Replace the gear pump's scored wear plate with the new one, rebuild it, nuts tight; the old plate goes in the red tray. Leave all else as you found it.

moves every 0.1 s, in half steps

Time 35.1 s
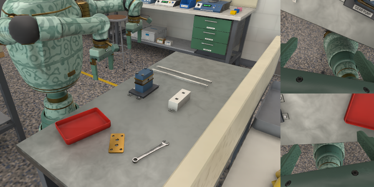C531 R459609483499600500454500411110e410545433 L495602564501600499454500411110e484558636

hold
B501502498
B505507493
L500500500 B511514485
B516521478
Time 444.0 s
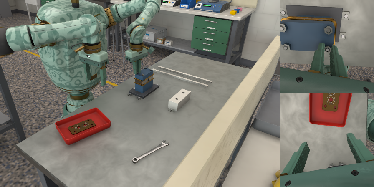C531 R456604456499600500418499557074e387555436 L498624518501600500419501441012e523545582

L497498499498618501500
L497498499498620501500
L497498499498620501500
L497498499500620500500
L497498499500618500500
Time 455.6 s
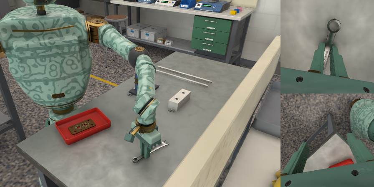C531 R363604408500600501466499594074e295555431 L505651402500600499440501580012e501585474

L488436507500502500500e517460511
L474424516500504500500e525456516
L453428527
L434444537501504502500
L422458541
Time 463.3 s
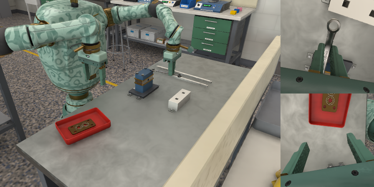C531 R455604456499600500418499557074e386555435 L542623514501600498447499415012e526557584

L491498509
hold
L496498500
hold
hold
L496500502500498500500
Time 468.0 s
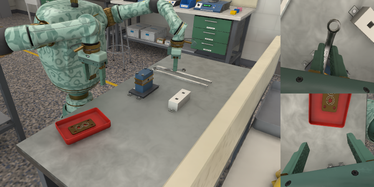C531 R455604456499600500418499557074e386555435 L548623524501600499481499402012e527553593

L498504501
hold
hold
L495500498
L489500497
L490500498
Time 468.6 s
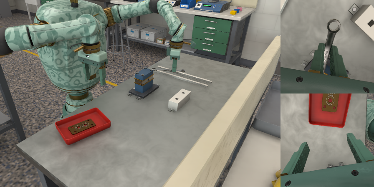C531 R455604456499600500418499557074e386555435 L547623524501600499481499402012e527553592

L495498503500498500500
L497498511500494500500
L498498517500488500500
L497500529500478500500
L495500539501468502500
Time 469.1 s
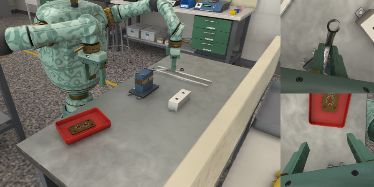C531 R455604456499600500418499557074e386555435 L547624528501600498495499400012e527552596

L494498539501464502500e505500540
L493498533503468501500e504504534
L489498517503482501500e501500515
L488498502e497494504
L491498496
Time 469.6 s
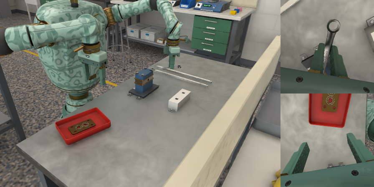C531 R455604456499600500418499557074e386555435 L544624533501600500515499401012e528551602

hold
hold
hold
L496500502500498500500
L494500497500500500500
L496498471498522501500
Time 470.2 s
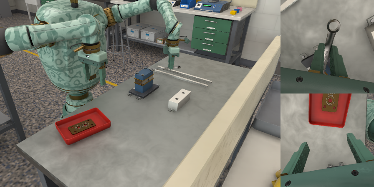C531 R455604456499600500418499557074e386555435 L544624533501600500515500401012e528551601

L498498445498548501500
L496500437499558498500
L489498431496560497500
L481498433496560500500
L474498434496560500500
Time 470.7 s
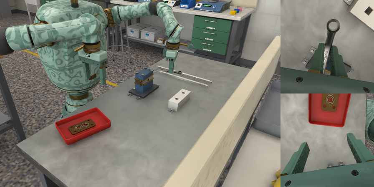C531 R455604456499600500418499557074e387555435 L542624520501600501466502406012e527556588

L465498437496560500500
L459498440494558501500
L453498446495556503500
L446498449495556503500
L442498454495554503500
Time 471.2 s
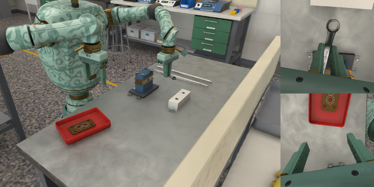C531 R455604456499600500418499557074e387555435 L535624508503600501424503435012e524560579

L439498462496552505500
L438498467496550505500
L439498474497542506500
L451498480497526506500
hold
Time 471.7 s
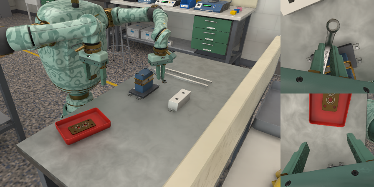C531 R456604456499600500418499557074e387555435 L527624503504600500406504466013e523562575

hold
hold
L468498490
L465498489
L465498489
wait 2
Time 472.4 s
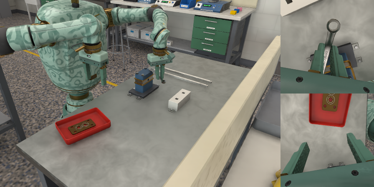C531 R456604456499600500418499557074e387555435 L526624503505600500406504467012e523562575

L465498489497504508500
L463498490497506508500
L463498490
hold
hold
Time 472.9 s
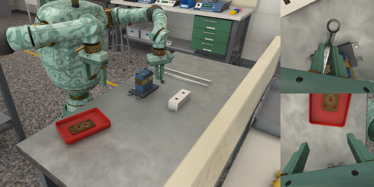C531 R456604456499600500418499557074e386555435 L526624503504600500405504470012e523562574

L463498490497504508500e497500495
L461498491496506509500e498496496
Le499498498
L463498490497504508500
hold
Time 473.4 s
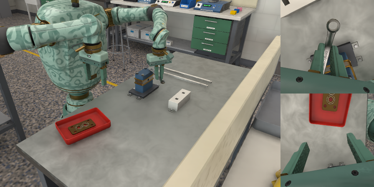C531 R456604456499600500418499557074e387555435 L526624503505600500404504471013e522560574

hold
L475498495498498510500
L487498498497492511500
L500498500497490508500
L509498500497488504500
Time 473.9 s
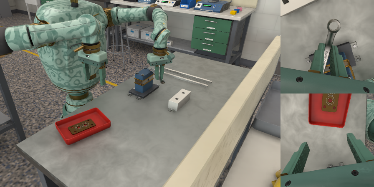C531 R455604456499600500418499557074e386555435 L526624503501600499405501469012e523561575

L516498492
L516498483
L509484486
L500470496500502500500
L478464498500514500500
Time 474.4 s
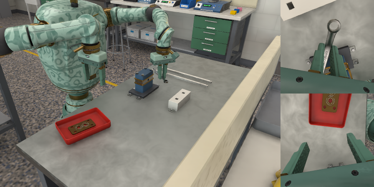C531 R455604456499600500418499557074e386555435 L528621500501600499406500465012e522561573

L458468493500530500500
L433480485502540499500
L416492481502544499500
L408498480500548500500
L409500482501548502500
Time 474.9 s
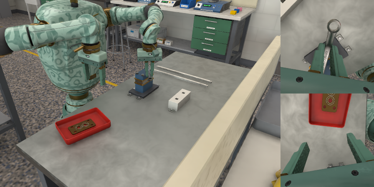C531 R455604456499600500418499557074e386555435 L510617496501600499400501501012e519559569

L409498482501548502500
L411498481500546500500
L416500481500544500500
L425502486500540500500
L447512490501530502500
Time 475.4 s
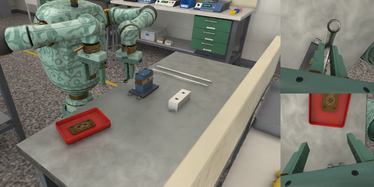C531 R455604456499600500418499557074e386555435 L488617491501600499409501542012e513560559

L469524493501522502500
L487528498498512501500
L496524500
L499514503500500500500
hold
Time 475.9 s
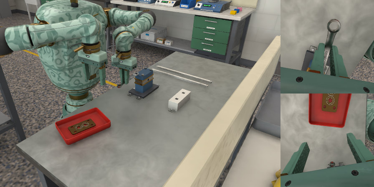C531 R455604456499600500418499557074e386555435 L483623490500600499414501552012e512565557

hold
hold
L501498506
L500500509
L502500508
L503500505
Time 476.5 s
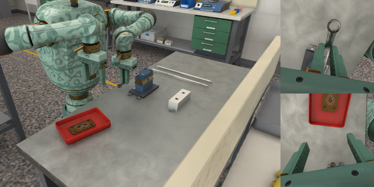C531 R455604456499600500418499557074e386555435 L484624491500600499414501551012e513565558

L507500501500496500500
L514500497500490500500
L526498493500476500500
L536498490499466498500
L538498491499464498500
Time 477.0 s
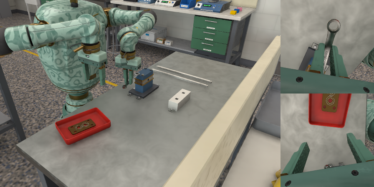C531 R455604456499600500418499557074e386555435 L489624490500600499407500536012e513564559

L531498495499468498500
L518498504502482499500
L504498512
L498498510499500498500
hold
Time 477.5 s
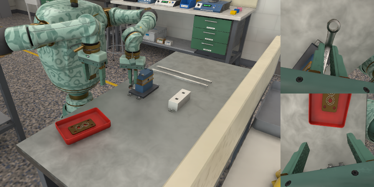C531 R455604456499600500418499557074e386555435 L493624491501600499402501521012e514563560

hold
hold
L499500503500498500500
L497500508500500500500
L475500513501522502500
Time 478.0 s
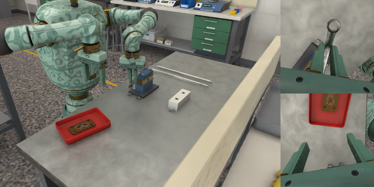C531 R455604456499600500418499557074e386555435 L493624492501600499403501523012e514563561

L453498518501548502500
L445500524500558500500
L446498531501560502500
L449498536503558501500
L453500543503558501500
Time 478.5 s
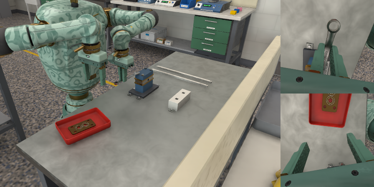C531 R455604456499600500418499557074e386555435 L480624499502600498429502570012e515565562

L457500547501558502500
L463500554504558503500
L469500557504558503500
L474500559504558503500
L481500562504556503500
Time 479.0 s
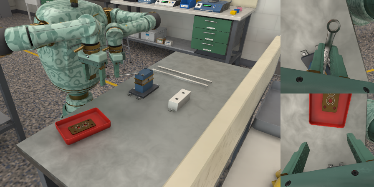C531 R455604455499600501418499557074e386555435 L472624511501600498476502597012e519569566

L487500566503556501500
L494500566504556500500e519522533
L500500565505556502500
L509500563505554502500
L516500564504554500500
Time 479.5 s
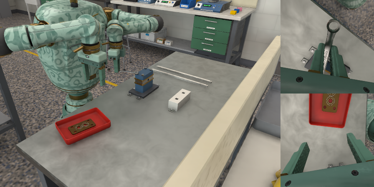C531 R455604455499600501418499557074e386555435 L472624525500600497529503596012e524575576

L522500563506554499500
L527500560506552499500
L533500555505550497500
L539500552504550498500e515522553
L543500547504550498500e510524553
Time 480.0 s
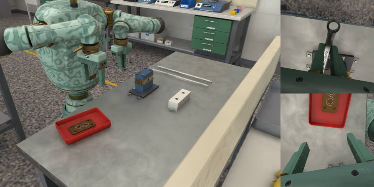C531 R454604455499600501418499557074e386555435 L479624537499600497571503571012e529581589

L547500543505548497500e509518552
L550500539504548495500
L553500533504546495500
L556500529504544495500
L558500524503544494500
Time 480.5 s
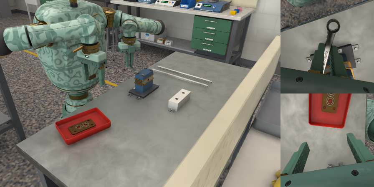C531 R454604455499600501418499557074e386555435 L488624543498600499594502533012e530587601

L557500518502540495500
L553500515502534495500
L541500510503520492500
L531500507503508492500
hold
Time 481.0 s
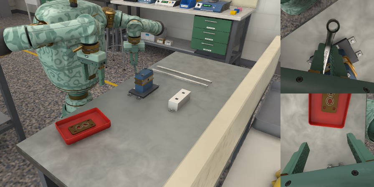C531 R454604455500600500418499557074e386555435 L494624545498600499599502513012e530590606

L523502506
hold
L528502506501504493500
L532502506501508493500
L531502507501508493500
hold
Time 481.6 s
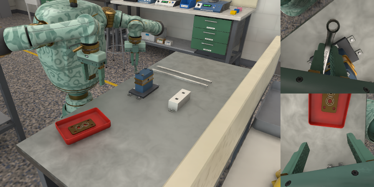C531 R454604455499600500418499557074e386555435 L495624545498600499600502509012e530590607

hold
hold
L530502505502504495500
L534502505502508495500
L531502504501508493500
hold
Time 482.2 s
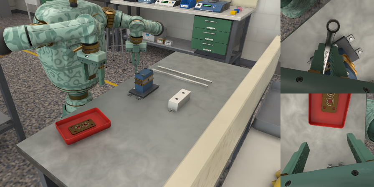C531 R454604456500600500418499557074e386555435 L496624545497600499600503505012e529591608

hold
L530500502501504493500
L533500503501510493500
L535502502
hold
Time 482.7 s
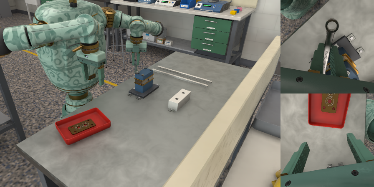C531 R454604456500600500418499557074e386555435 L496624545496600500600504501013e529592608

hold
hold
L522502502502496490500
L510502502502490490500
L499502503500488491500
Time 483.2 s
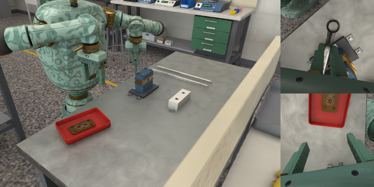C531 R455604456499600500418499557074e386555435 L496624545499600500600501505012e530590607

L491502505500488496500
L485502515
L486496521
L492484515500498500500
L496470505500492500500
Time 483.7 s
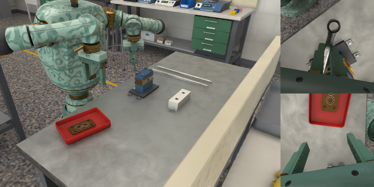C531 R455604456499600500418499557074e387555435 L493622548501600500599499511012e530588608

L486466491500460500500
L472470481500426500500
L460480471500410500500
L455492467500408500500
L453498466498408501500e491462444
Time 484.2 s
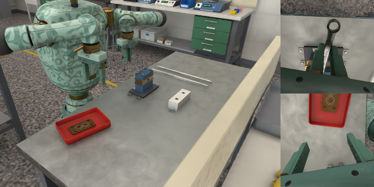C531 R455604456499600500418499557074e386555435 L484617542501600500568499573012e531573598

L454502468498410501500e491470448
L465512476500420500500e493478461
L478522484500434500500
L490526494498462501500
L497524499
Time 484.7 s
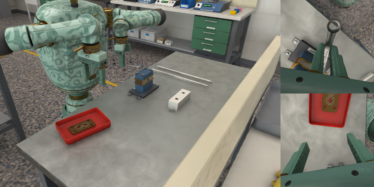C531 R455604456499600500418499557074e386555435 L478622537500600500518500598012e529569589

L498514501500498500500
L498504501
hold
hold
L506500503499500498500
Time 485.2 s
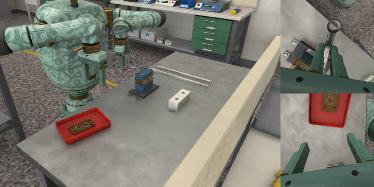C531 R455604456499600500418499557074e386555435 L478624537500600500518500598012e529571588

L509502504
L508502503
L505500497
L503500492500496500500
L501498486500488500500
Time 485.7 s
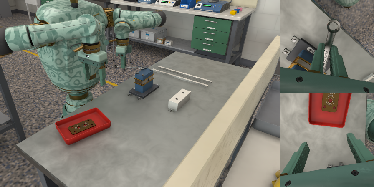C531 R455604456499600500418499557074e386555435 L480624536500600500515500599012e529571589

L502498474500476500500
L501498463499466498500
L503498462499464498500
L506498468497470499500
L508498485497484499500
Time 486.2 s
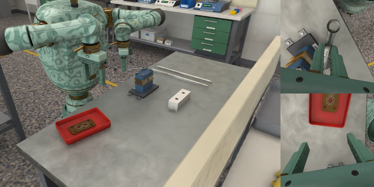C531 R455604456499600500418499557074e386555435 L481624528500600499486501599012e527568584

L510498502497496499500
L507500505
L502500504500500500500
hold
hold
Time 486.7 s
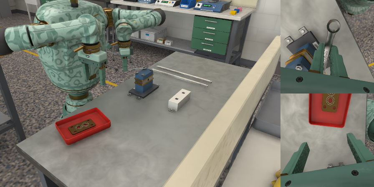C531 R455604456499600500418499557074e386555435 L482624528501600499485501599012e528568585

L503500501500498500500
L505500504500500500500
L502500526502522499500
L499498550502546499500e513520538
L500498561500558500500
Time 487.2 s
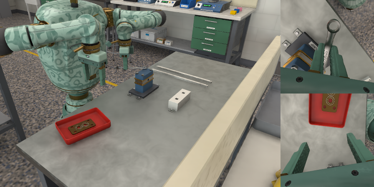C531 R455604456499600500418499557074e386555435 L483624535501600498508501600012e529571589

L508500562503558501500
L515500558504556500500
L521500557502556499500
L526500554502556499500
L532500551504556498500
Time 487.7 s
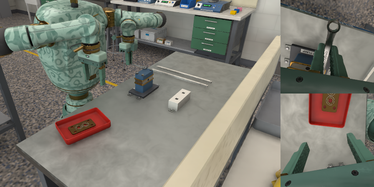C531 R455604456499600500418499557074e386555435 L488624549500600498560501580012e531577606

L539500547504554498500
L543500543504554498500
L547500538504554498500
L551500532502552499500
L555500527502552499500
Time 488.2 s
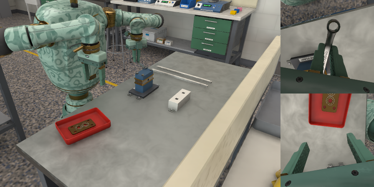C531 R454604456499600501418499557074e386555435 L498624558499600499592501539012e530582622

L557500522503552496500
L560500516502550495500
L561500509502550495500e492520520
L561500504502548495500
L562500497502548495500
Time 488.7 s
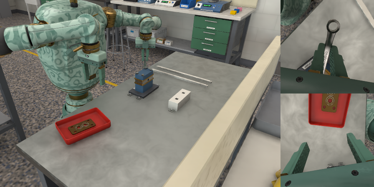C531 R454604456499600500418499557074e386555435 L511624561499600500600501492012e527587629

L562500492500546496500
L559500487500544496500
L554500483499542494500
L549500481499536494500
L535500486499520494500
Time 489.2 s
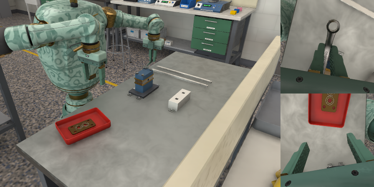C531 R454604456499600500418499557074e387555435 L521624558498600501589502455012e527590627

hold
hold
L508502498497496495500
L499502503497490495500
L494502505500490496500
